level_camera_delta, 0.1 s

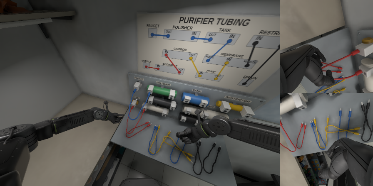R 191 504 201, -94 32 -10, 30 94 18, 15, tips 14 20 91, 14 58 91, 6 37 62, -8 34 55, -18 33 50. L -120 605 381, 95 26 16, 29 -93 -22, 15, tips 13 -20 91, 14 -59 92, 5 -36 62, -8 -35 54, -18 -33 50. Base. Head 0 44. Camera 746, 0 69 72, 100 0 0

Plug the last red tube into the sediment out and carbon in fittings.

R501501501500500500501t500500500i500500500m500500500l500500500 L530489439525509514499i500501500m500500500r500500500l501500499 E500500
